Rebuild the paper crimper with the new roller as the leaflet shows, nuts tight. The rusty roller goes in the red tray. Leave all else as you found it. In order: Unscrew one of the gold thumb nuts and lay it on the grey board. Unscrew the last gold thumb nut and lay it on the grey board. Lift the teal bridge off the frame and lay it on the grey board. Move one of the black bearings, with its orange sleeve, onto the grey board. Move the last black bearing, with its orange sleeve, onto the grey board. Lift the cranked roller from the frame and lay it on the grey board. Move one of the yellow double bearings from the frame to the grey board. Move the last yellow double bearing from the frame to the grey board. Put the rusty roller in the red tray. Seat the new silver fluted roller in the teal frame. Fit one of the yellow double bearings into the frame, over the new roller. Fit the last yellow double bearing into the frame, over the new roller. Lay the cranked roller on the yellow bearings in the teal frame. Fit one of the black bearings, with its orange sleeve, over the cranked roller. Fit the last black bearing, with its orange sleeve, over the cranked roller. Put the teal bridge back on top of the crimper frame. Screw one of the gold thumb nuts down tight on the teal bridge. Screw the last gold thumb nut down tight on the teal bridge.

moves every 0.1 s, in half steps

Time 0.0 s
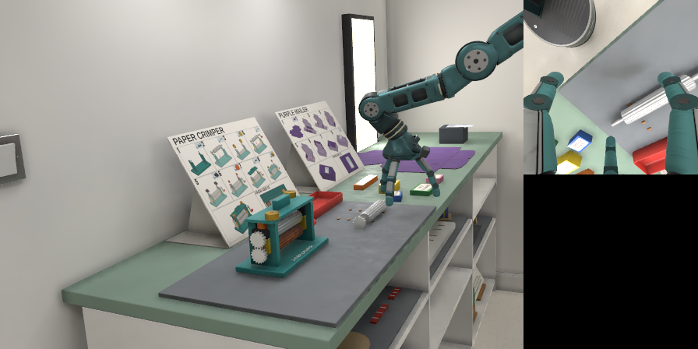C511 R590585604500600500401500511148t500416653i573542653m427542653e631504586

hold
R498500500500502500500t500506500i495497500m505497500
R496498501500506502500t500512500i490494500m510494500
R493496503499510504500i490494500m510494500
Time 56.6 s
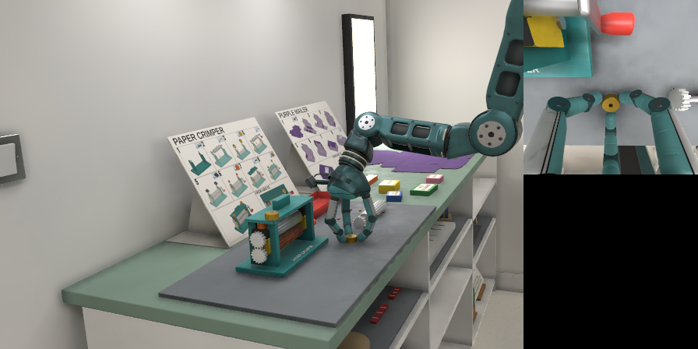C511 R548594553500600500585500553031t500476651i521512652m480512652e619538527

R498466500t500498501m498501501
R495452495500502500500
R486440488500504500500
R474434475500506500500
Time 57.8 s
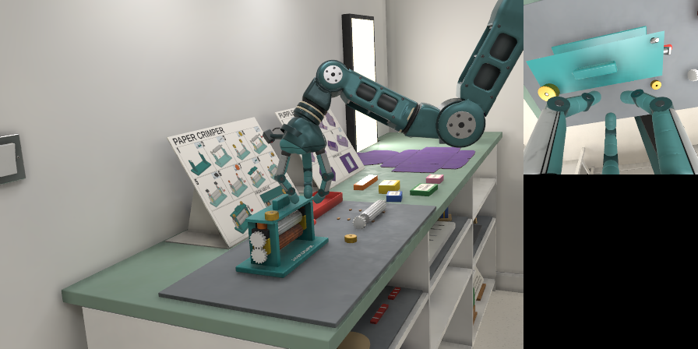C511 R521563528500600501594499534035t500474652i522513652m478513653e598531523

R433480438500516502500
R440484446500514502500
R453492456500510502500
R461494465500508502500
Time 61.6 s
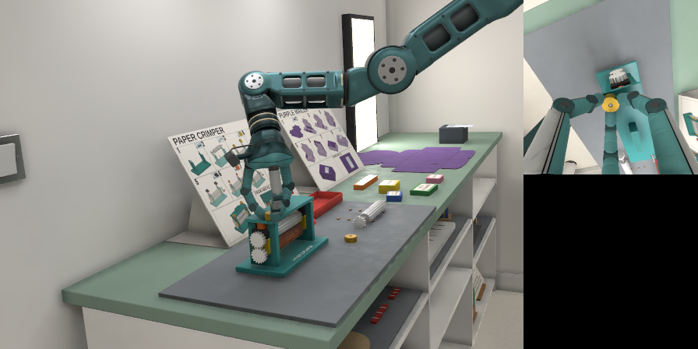C511 R504567513500600500476500597022t500480652i517510652m485509652e566504524

R498498498500538500500t500499500
R498498498500586498500t500498500i501501500m499501500
R500500498500612498500t500498500i502501500
R500500498502616500500m500500499
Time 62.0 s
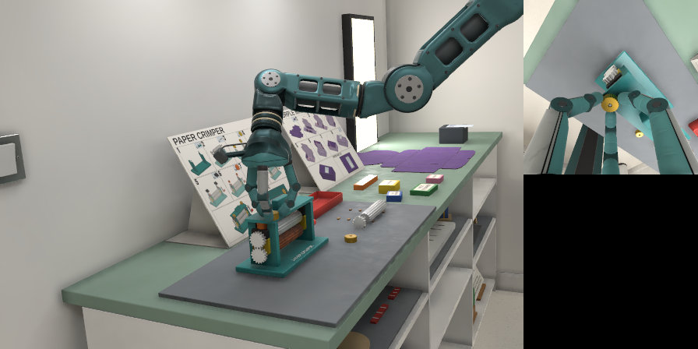C511 R504567513501600500534500594027t500477653i519511652m482510652e574513523

R500502498502614502500
R500500498500614502500
R502500500500616500500
R500500498500608500500
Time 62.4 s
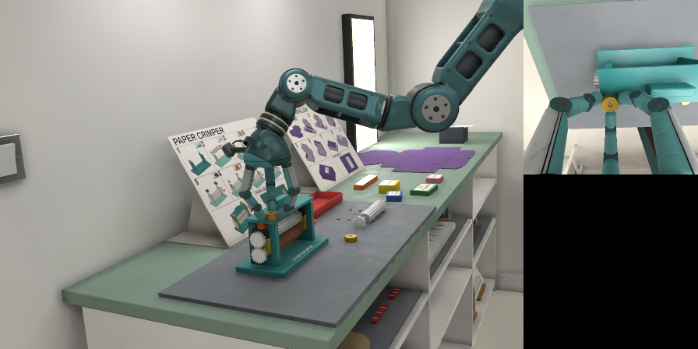C511 R505567513501600500592500540028t500476653i520511652m482510652e584523519

R498500498500570502500
R498500500502528502500
hold
hold
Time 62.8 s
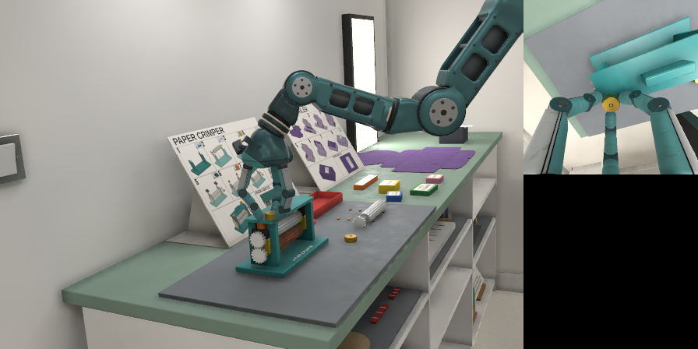C511 R504567512499600500598501519029t500476653i520511652m482511652e586524517

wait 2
R500502500t500501499m499500500
R500502500500490498500t500505498i496498498m503498499
R502502500500452498500t500508497i491495496m508495497
R502500502500414498500t500511496i487493494m513493494
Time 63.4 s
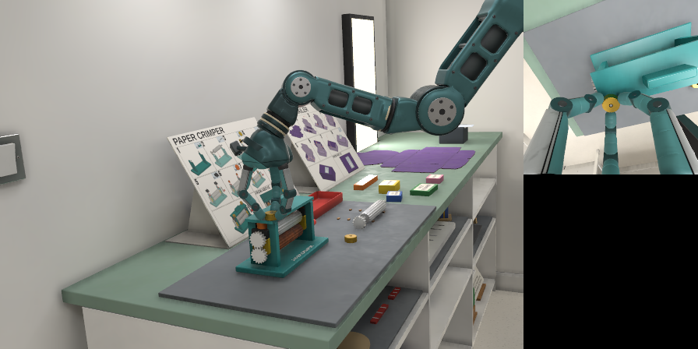C511 R504567512500600500595500532024t500479651i518510651m483510651e585524517

R500500502498392500500t500508497i490494496m510494496
R500500502498386500500t500507497i493496497m507496497
R500498500498386500500t500508497i492495496m509495496
R500500500500386500500t500509496i490494495m510494494
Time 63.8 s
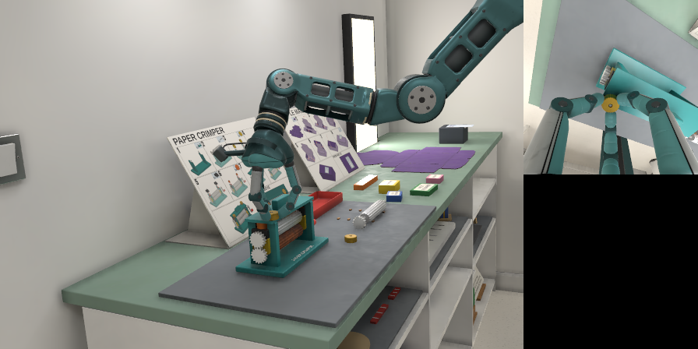C511 R504567513500600501553500585023t500480651i517510651m484509651e578517522

R500500500498386500500i490494495
R500498500498394500500t500507497i493495496m508495496
R500498500498430500500t500502499i498498499m502498499
R500498498500476500500t500499500i501500500m499500500
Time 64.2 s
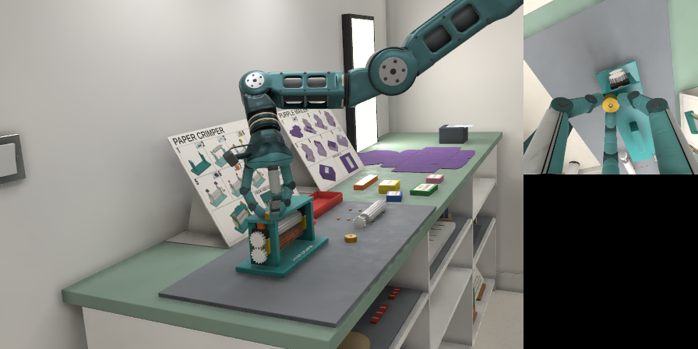C511 R504567513500600500480500598023t500480651i517510651m484509651e566503524

R500500500500538500500t500498500i501501500m499501500
R500500500500586500500t500499500
R502500500500612500500
R502500498500616500500
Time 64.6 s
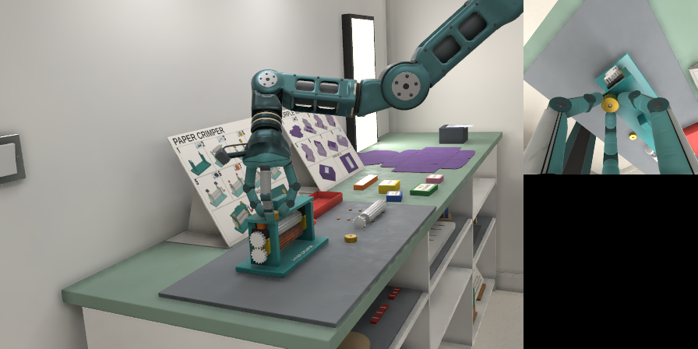C511 R504567513500600500524500597027t500477652i518511651m482510651e574513523

R500500498500616500500
R500500498500614500500
R500500498500614500500
R500500498500608502500t500501501i500500501m500500501
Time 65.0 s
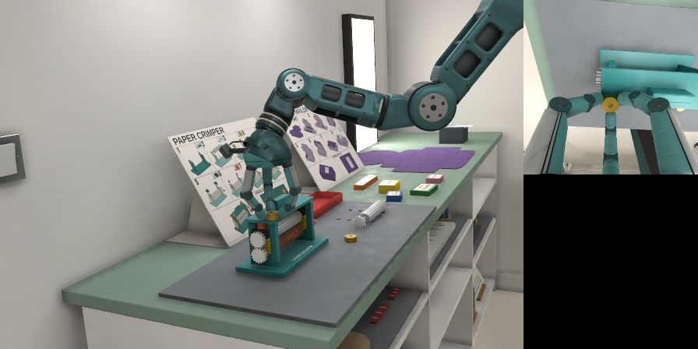C511 R504567513501600500587499549027t500477652i518511651m482510651e584523519

R500500500502568502500t500501500
R500500500502518500500t500504499i494497498m506497498
R500502500500458498500t500509497i489493495m512493495
R500502500500414498500t500505498i493496497m507496497
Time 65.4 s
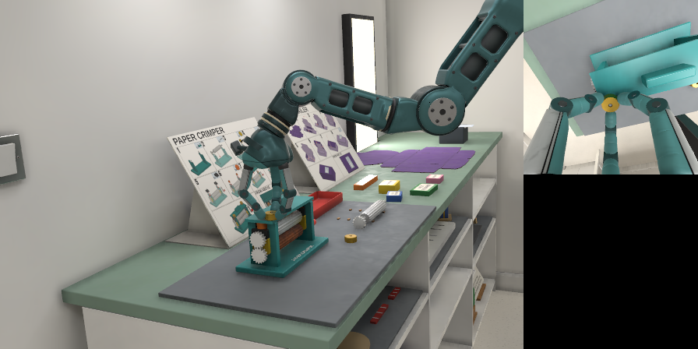C511 R504567512500600500595500532023t500479652i518510651m483510651e585524518

R500500500500390500500t500505498i493496497m506496497
R500500500498384500500t500506497i492495496m508496496
R500500500498386500500t500508497i490494496m509495496
R500500500498386500500i489493495m510494495
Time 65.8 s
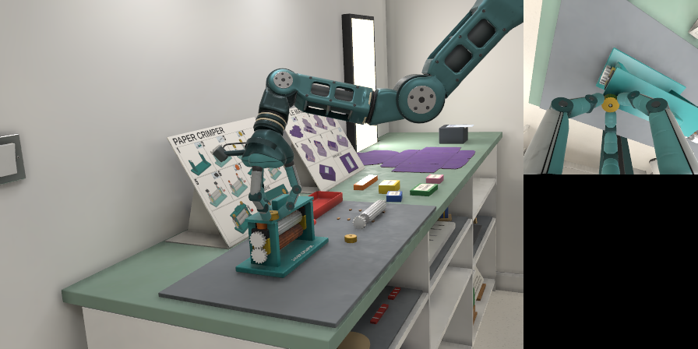C511 R504567513500600500553499585023t500480651i517510651m484509651e578517522

R498500500498386500500t500509496i488493494m511494494
R500500500498394500500t500506497i491495496m508495496
R500500498500430500500t500502499i497498499m503498499
R500500498500476500500t500499500i501500500m499500500
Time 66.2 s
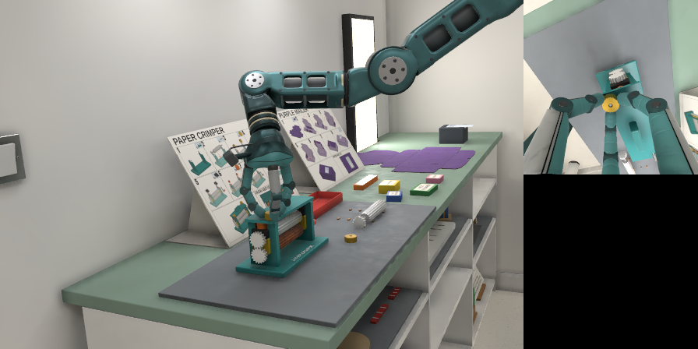C511 R504567513500600500477500597023t500480651i517510652m483510651e566503524

R500500500500538500500t500498500i501501500m499501500
R500500500500588500500
R502500500500612500500
R500500500500614500500
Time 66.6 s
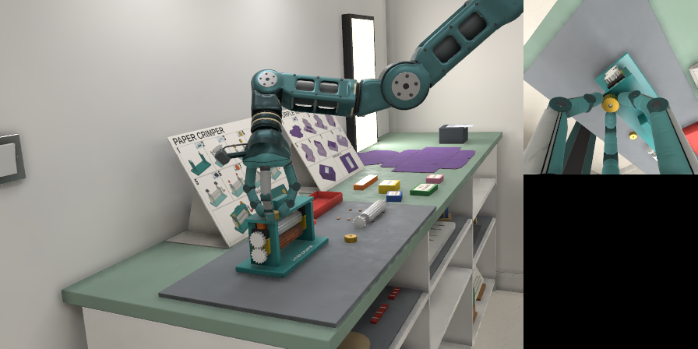C511 R504567513500600500514500599027t500478652i519511652m482510652e574513523

R500500498500616500500
R500500498500616502500
R500500498500616502500
R500500498500606502500t500501501i499500501m498501501
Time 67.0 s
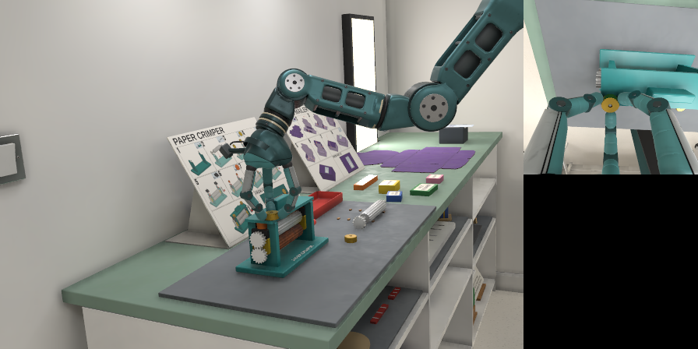C511 R504567513500600500588500548027t500478651i519511652m482511652e584523519

R498500498500568500500t500500501i499499500m501500500
R500500500502518500500t500504499i494496498m506496498
R500502500502458500500t500509496i488493494m512493494
R502502500500414500500t500505498i493496497m507496497
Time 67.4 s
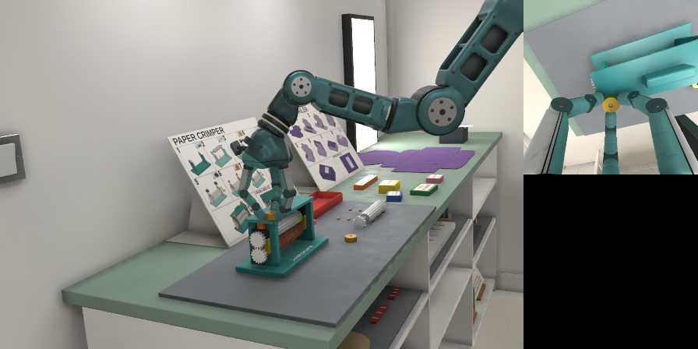C511 R504567512500600500595500532023t500479652i517510652m483510651e586524517

R500500502500392500500t500505498i493496497m507496497
R500500502500386500500t500506498i491495496m508495497
R500500500500386500500t500507497i490494495m509495496
R500500500498386498500t500509497i489493495m511494495
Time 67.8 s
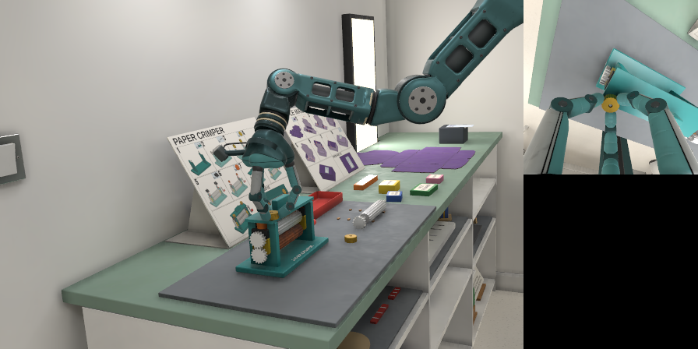C511 R504567513499600501544499590023t500479652i517510652m484509651e578517522

R498500500498386498500t500509496i488493494
R500500500498392498500t500507497i491495496m508495496
R500500498498430500500t500502499i497498499m503498499
R500500498500478500500t500499500i501500500m499500500
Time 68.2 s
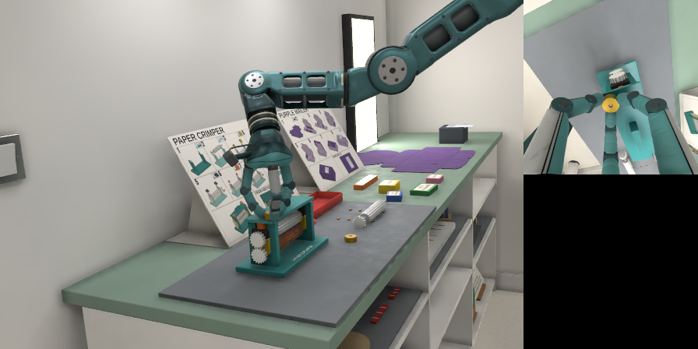C511 R504567513500600500477500597023t500480651i517510652m484510651e566503524

R500500500500538500500t500498500i501501500m499501500
R500500500500586500500
R502500500500610500500
R500500498500616500500
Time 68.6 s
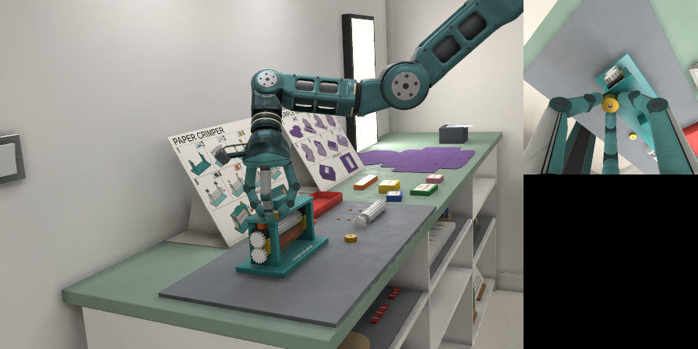C511 R504567513500600500524500597027t500477652i518511652m482510652e574513523

R500500498500616500500t500501500
R500500498500616500500
R500500500502616502500
R500500500502608502500
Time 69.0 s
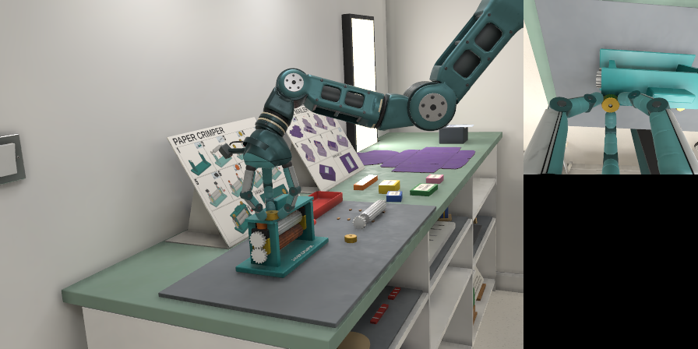C511 R504567513501600500588499548026t500478652i518511652m482510652e584523519

R500500498500570502500
hold
hold
hold
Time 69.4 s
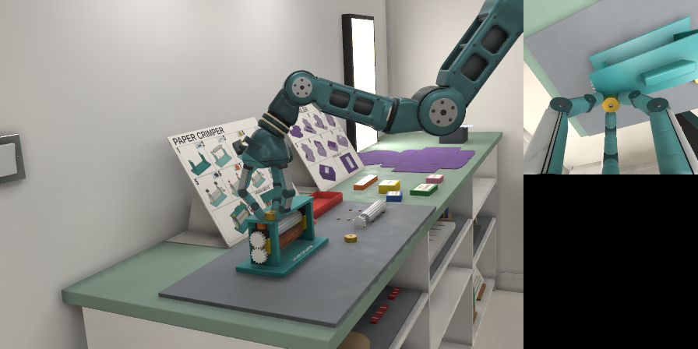C511 R504567512500600499598501519026t500478652i519511652m482510652e586524517

Rt500499500m499501500
R500500500502490500500t500503499i495497498m504498498
R500500500500452498500t500507498i490494496m509495496
R500500500500414498500t500510496i487493493m513493494
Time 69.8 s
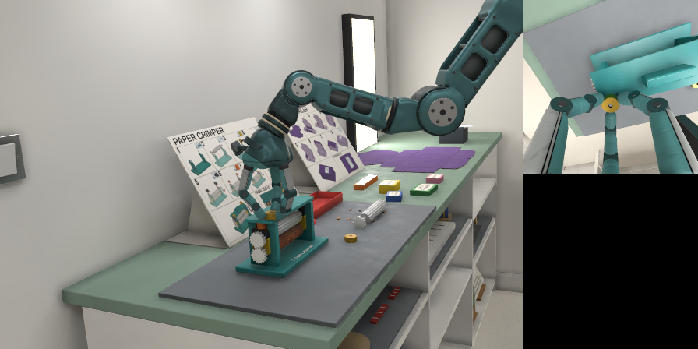C511 R505567512500600500595500532024t500479651i518510652m483510651e585524517

R500500502500392500500t500505498i492495496m507496497
R500500502498388500500t500506498i491495496m508496497
R500500500498386500500t500507497i490494495m509495496
R500500500498386500500t500508497i489493495m511494495
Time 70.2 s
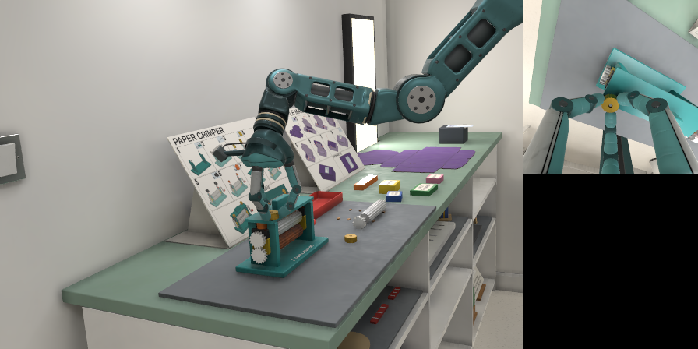C511 R504567513500600501545499589023t500480651i517510651m483510651e577517522

R500500500500386500500
R500500500500394500500t500506498i491495496m508495497
R500500498498430500500t500502499i497498499m503498499
R500500500498476500500t500499500i501500500m499500500
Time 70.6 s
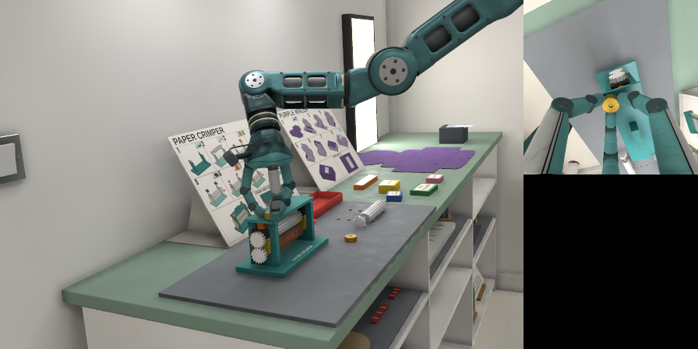C511 R504567513500600500477500597023t500480651i517510652m483510651e566503524

R500500500500538500500t500498500i501501500
R500500500502588500500
R500500500500612500500
R500500500500616500500
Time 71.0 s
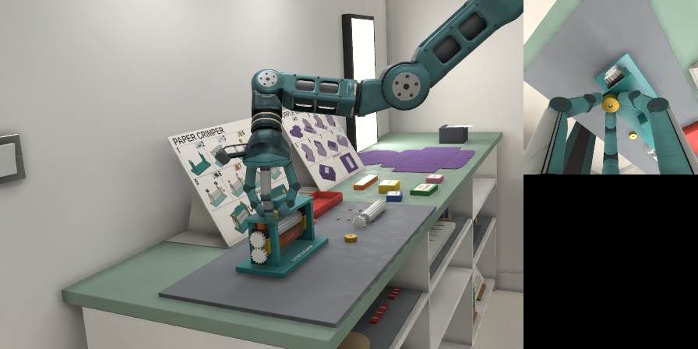C511 R504567513500600501524499597026t500478652i519511652m482510651e574513523

R500500498500614500500
R500500498500616502500t500501500
R500500500500616502500
R500500498500606502500t500498501i499500501m498501501
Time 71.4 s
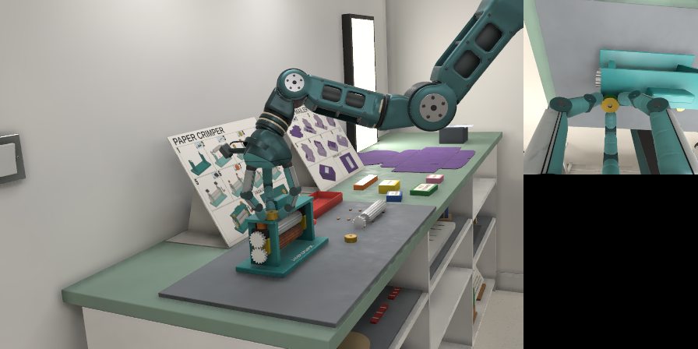C511 R504567513501600500587500548027t500478652i519511652m482510651e584523519

R498500498500568502500t500501500i498499500m501499500
R500502498502518500500t500506498i493496497m507496497
R500502500502458498500t500510496i488493494m512493494
R500500500500414498500t500508497i490494495m510494496
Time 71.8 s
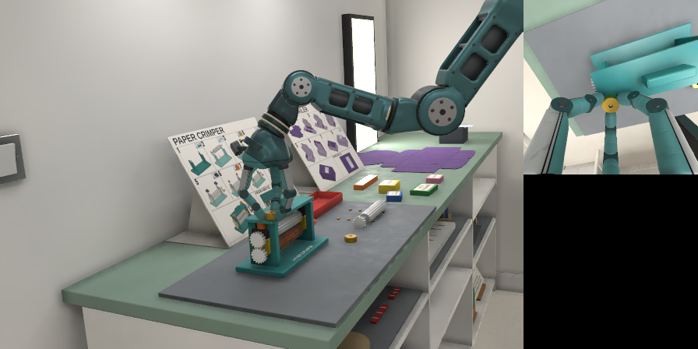C511 R504567512500600500595500532023t500479652i517510652m484509651e585524517

R500500502500392500500t500505498i492496497m506496498
R500500502498386500500t500506498i491495496m507496497
R500500500498386500500t500507497i490494495m509495496
R500500500498386500500t500509496i489493494m511494494
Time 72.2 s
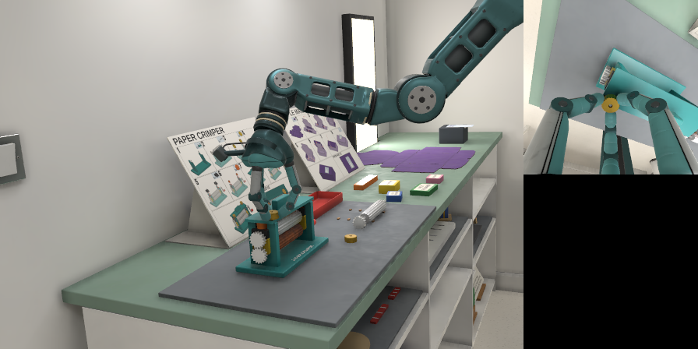C511 R504567513500600501545499589023t500479652i517510652m484509651e578517522

R500500500498384500500
R500500500498394500500t500506498i491495496m508496497
R500498498498430500500t500502499i497498499m502499499
R500498498500478498500t500499500i501500500m499500500
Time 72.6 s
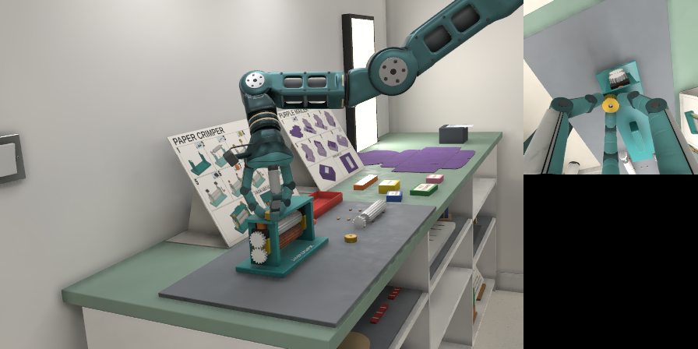C511 R504567513500600500477500597023t500479652i517510652m484509651e566503524

R500500500500538498500t500498500i501501500m499501500
R500500500502586500500
R502500500500612500500
R502500498500616502500
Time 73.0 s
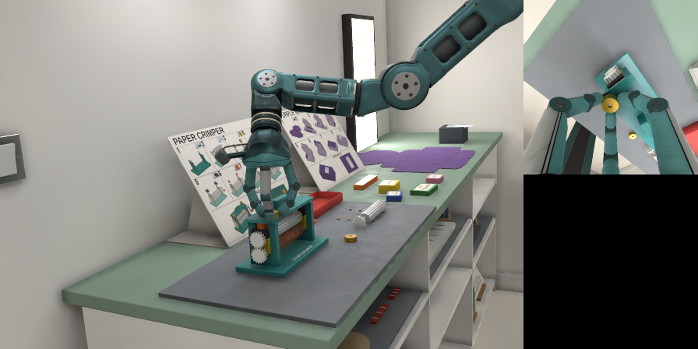C511 R504567513501600500524499597027t500477652i518511652m482510651e574513523

R500500498500614502500
R500500498500616500500
R500500500500616500500t500501500
R500500498500608502500t500501501i499499501m498501501
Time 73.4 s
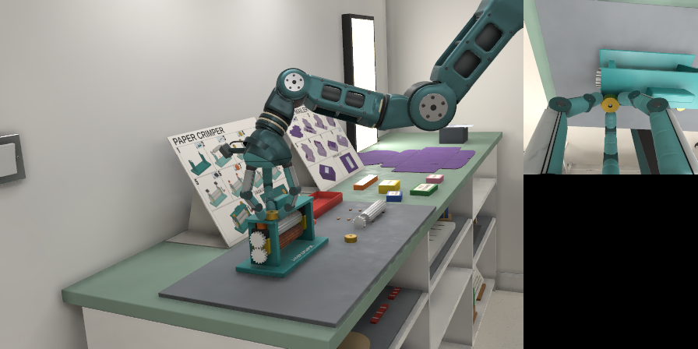C511 R504567513501600500582500557027t500477652i518511652m482510651e584523519

R500500498502568502500i499499500m501500500
R498500498502518500500t500504498i494496497m506496497
R500502500500458498500t500507496i489494494m511494495
R500502500500412498500t500503498i494496497m506497498
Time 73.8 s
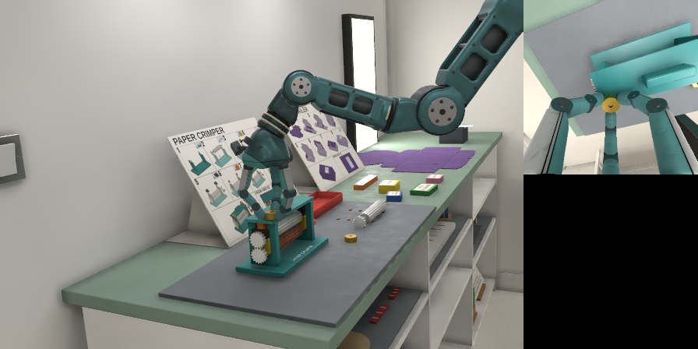C511 R504567512500600500595500531024t500479651i517510652m483510651e585524517

R500500500500390500500t500503499i493496497m506497498
R500500500498386500500t500504499i492495497m507496497
R500500500498386500500t500506498i491494496m509495496
R498500500498386500500t500507497i489494495m510494495
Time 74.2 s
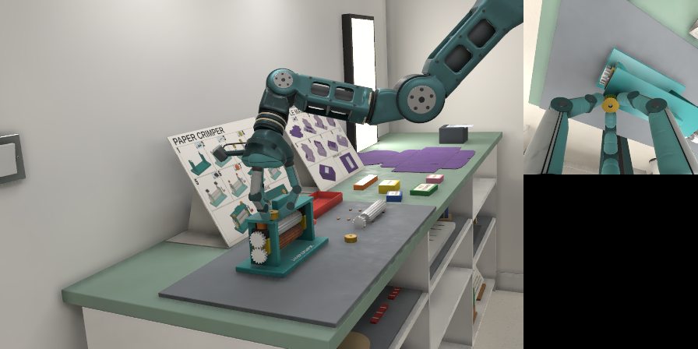C511 R504567513500600500553499585023t500479651i517510652m483510651e577517522

R498500500498386500500t500507497i488493494
R500500500498394500500t500505498i491495496m508495496
R500498498498430500500t500502500i497498499m503498499
R500498498500478500500t500499500i501500500m499500500
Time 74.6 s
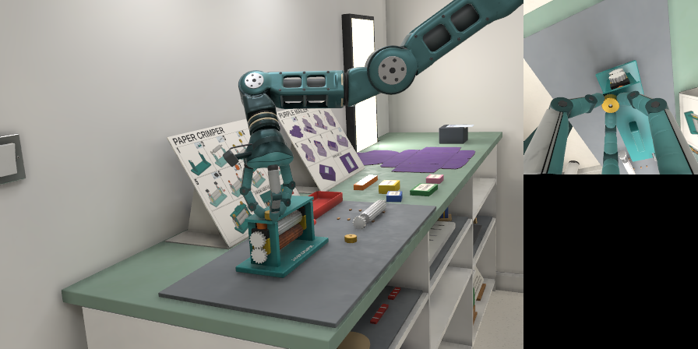C511 R504567513500600500477500597023t500480651i517510652m483510651e566503524

R500500500502540500500t500498500i501501500
R500502500502588500500
R502500500500610500500
R500500500500616502500
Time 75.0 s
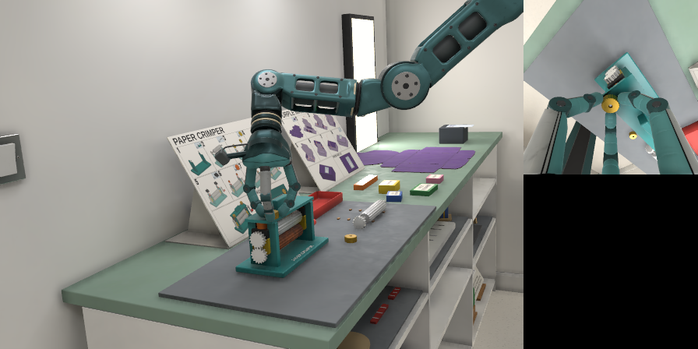C511 R504567513501600501514499599026t500478651i518511652m482510651e574513523

R500500498500616502500t500501500
R500500498500616502500
R500500498500614500500
R500500498500608500500
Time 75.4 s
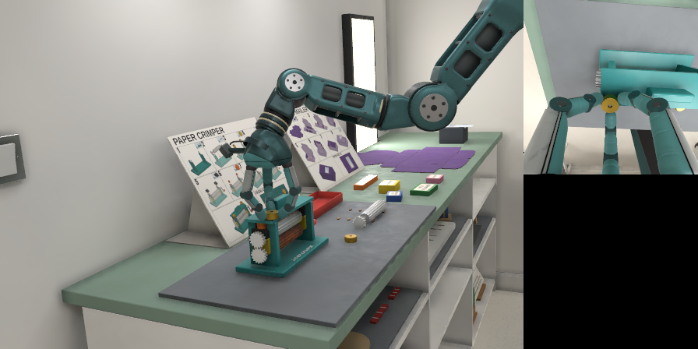C511 R504567513500600500582500557026t500478652i518511652m482510651e584523519

R498500498500568502500
R500500500500526502500
hold
hold
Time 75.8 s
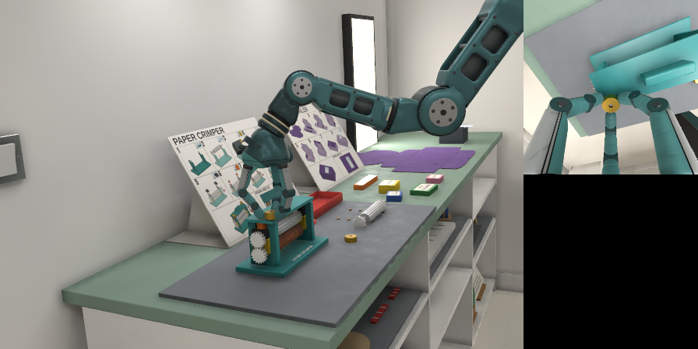C511 R504567512500600499598501519026t500478652i519511652m482510651e586524517

R500500500
hold
Rt500500501i501500501m498501501
Rt500502500i496498499m503499500
R500500500500474500500t500504499i494497498m505497499
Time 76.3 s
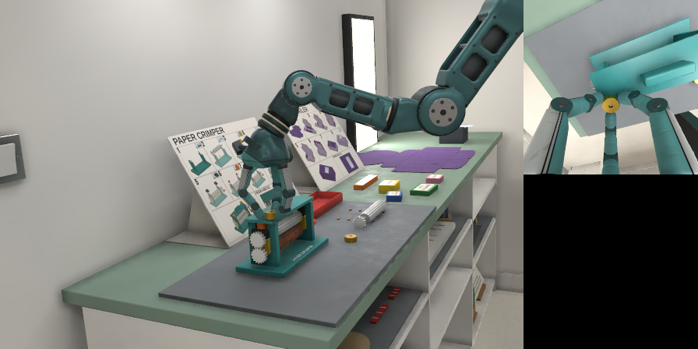C511 R504567512500600500598500521026t500478652i518510652m482510652e586524517

R502502500500432498500t500505498i493496497m506496497
R500500500500400498500i493496497m506497497
R500500500500388500500t500506498i492495497m506496497
R500500502498386502500t500507497i491495496m507496497
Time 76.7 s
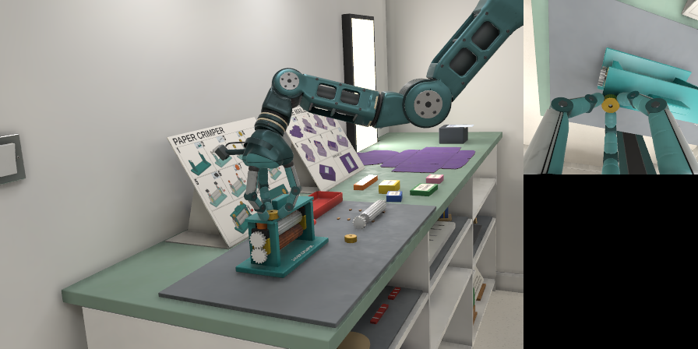C511 R504567513500600501562499579023t500479652i517510652m484509651e581520521

R500500500498386500500t500508497i490494495m508495496
R500500500500386500500t500509496i489493494m510494495
R498500500500386500500i488493494
R500500500498410500500t500504498i494496497m505497498
